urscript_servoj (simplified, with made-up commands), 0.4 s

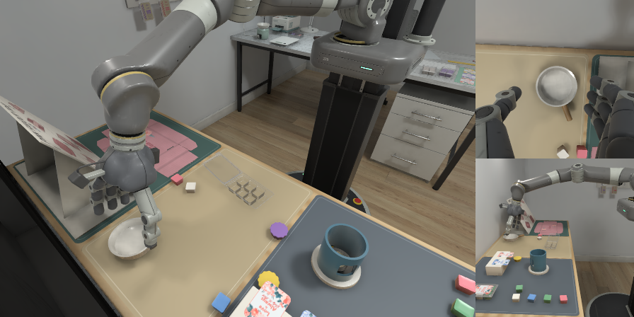R joints 33 82 65 56 -94 70 89, 849 -104 91, 26 -1 -96, 2 -100 1, 124, tips 0 -75 176, 30 72 178, 0 72 178, -30 72 178. Torso joints 833. Base. Camera 954 297 535, -58 -51 -63, -66 75 0
servoj([0.5837, 1.4365, 1.1266, 0.9760, -1.6359, 1.2220, 1.5599])
rq_move(48)
set_thumb([0.000, -0.075, 0.176])
set_index([0.030, 0.072, 0.178])
set_middle([0.000, 0.072, 0.178])
set_ring([-0.030, 0.072, 0.178])
set_torso([0.833])
set_base([0.000, 0.000, 0.0000])

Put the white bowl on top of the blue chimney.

servoj([0.5656, 1.4668, 1.1213, 0.9329, -1.6544, 1.2145, 1.5743])
rq_move(47)
set_index([0.030, 0.073, 0.177])
set_ring([-0.030, 0.073, 0.178])
set_base([0.000, 0.000, -0.0001])
